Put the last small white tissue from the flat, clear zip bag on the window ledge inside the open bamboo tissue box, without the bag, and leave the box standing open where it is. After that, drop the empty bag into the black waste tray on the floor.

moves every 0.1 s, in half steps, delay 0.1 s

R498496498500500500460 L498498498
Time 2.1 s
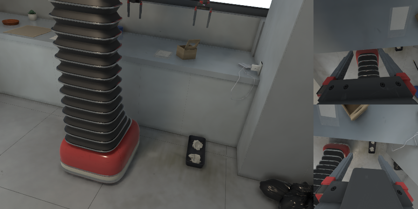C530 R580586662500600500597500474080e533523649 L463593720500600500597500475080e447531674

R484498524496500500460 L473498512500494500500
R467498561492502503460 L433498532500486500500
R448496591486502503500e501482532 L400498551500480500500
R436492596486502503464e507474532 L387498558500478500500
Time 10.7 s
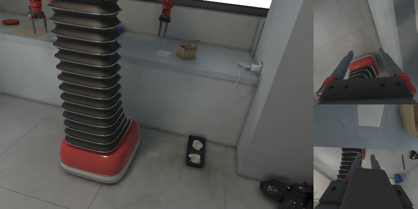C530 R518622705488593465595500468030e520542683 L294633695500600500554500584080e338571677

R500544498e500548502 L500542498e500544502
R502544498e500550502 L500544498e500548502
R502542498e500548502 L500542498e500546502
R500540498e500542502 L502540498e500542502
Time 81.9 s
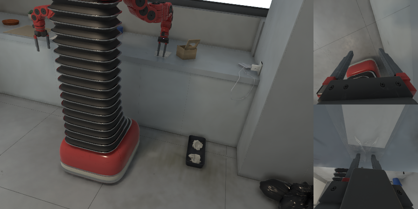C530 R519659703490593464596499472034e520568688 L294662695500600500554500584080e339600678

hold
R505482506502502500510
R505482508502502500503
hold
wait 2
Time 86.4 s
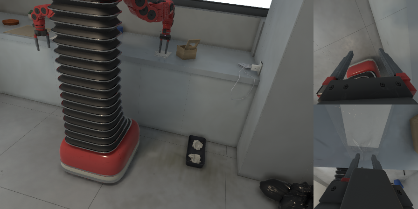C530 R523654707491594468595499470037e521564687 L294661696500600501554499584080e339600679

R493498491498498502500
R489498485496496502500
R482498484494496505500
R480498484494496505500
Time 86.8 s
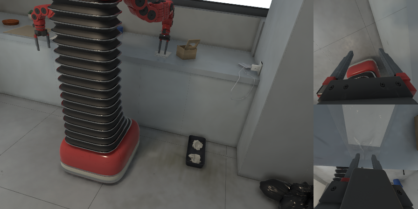C530 R521654705490593466596500472037e521564687 L294661696500600501554499584080e339600679

R485498487
R493498493
R500500496
R500500498
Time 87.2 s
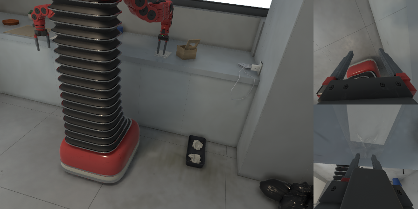C530 R519655704489593464596500473037e520564687 L294661696500600501554499584080e339600679

R500500498
R500500498
R500502498
hold
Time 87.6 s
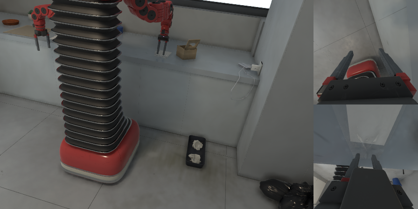C530 R519655704489593464596500473037e520565687 L294661696500600501554499584080e339600679

R500500500
R502500500
R500502498
hold
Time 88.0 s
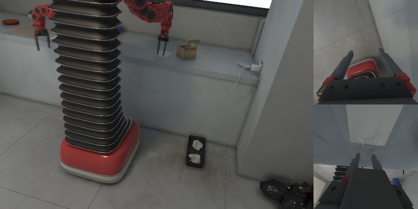C530 R519656704489593464596500473037e520565687 L294661696500600501554499584080e339600679

R500500498
R500502498
hold
R500502498
hold
R500502496
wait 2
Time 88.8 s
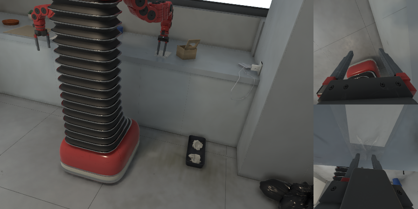C530 R519657704490593465596500473037e520566687 L294661696500600501555499584080e339600679

hold
hold
hold
R500494498
R500490498
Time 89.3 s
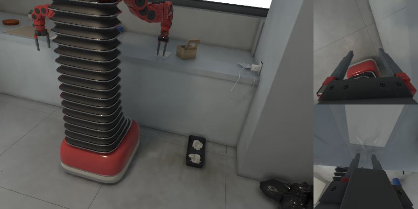C530 R519657704490593464596500473037e520566687 L294661696500600501555499584080e339600679

R500490500
R500490502
hold
hold
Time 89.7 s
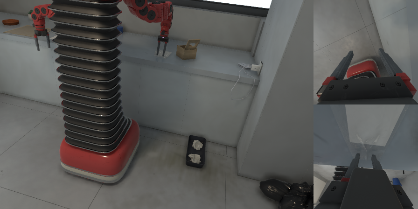C530 R519657703489592464596501473037e520566687 L294661696500600501554499584080e339600679

hold
hold
hold
hold
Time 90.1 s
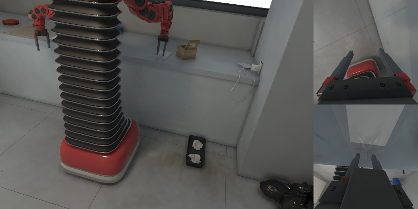C530 R519656704489593464596501473037e520566687 L294661696500600501554499584080e339600679

hold
hold
hold
hold
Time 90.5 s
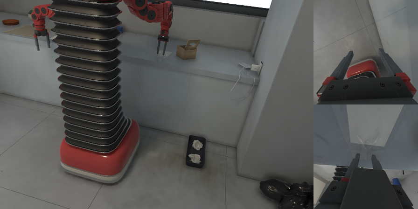C530 R519656705490593465596500473037e520565687 L294661696500600501554499584080e339600679

hold
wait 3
R500500498
hold
R500502498
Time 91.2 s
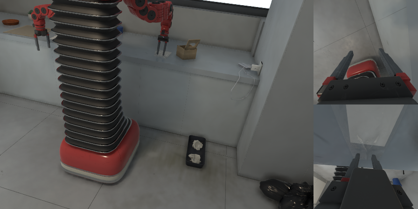C530 R519656704489593464596500473037e520566687 L294661696500600501554499584080e339599679

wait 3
R500500498
R500502498
hold
hold
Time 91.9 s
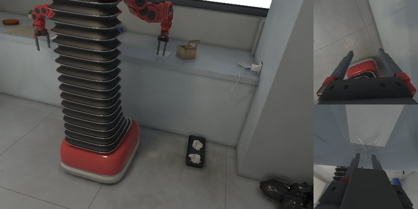C530 R519657704489593464596500473037e520566687 L294661696500600501555499584080e339599679

hold
R500500498
R500500498
R500500498
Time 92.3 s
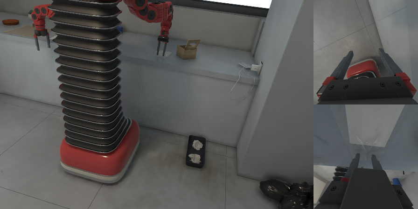C530 R519657704489593464596500473037e520566687 L294661696500600501555499584080e339599679

hold
hold
hold
hold
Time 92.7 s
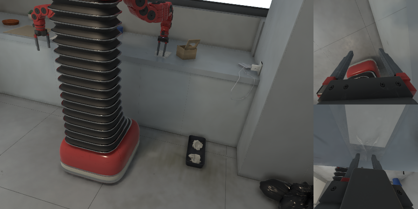C530 R519658704489593464596500473037e520567688 L294661696500600501554499584080e339600679

hold
hold
R504496502
hold
R504496502
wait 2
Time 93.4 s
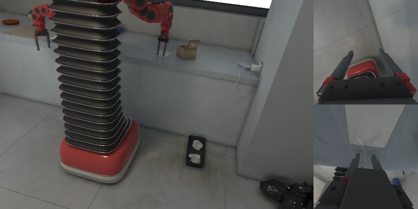C530 R519657705489593464596500473037e520567688 L294661696500600501554499584080e339600679

hold
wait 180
R500496498
R500494498
R500490500
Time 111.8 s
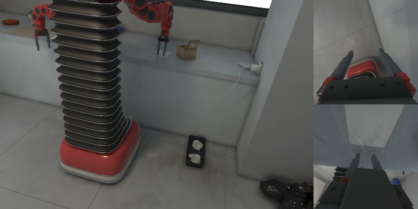C530 R519657705489593464596500473037e520566688 L294661696500600501554499584080e339600679

R500486500
R502482500
R502476500
R502470502502500500500
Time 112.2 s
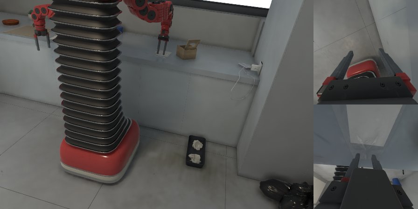C530 R519654705490593465596500473037e520564687 L294661696500600501555499584080e339599679

R503460512504500500500
R508458527508500499500
R510466541512500497500
R515476553516500495500
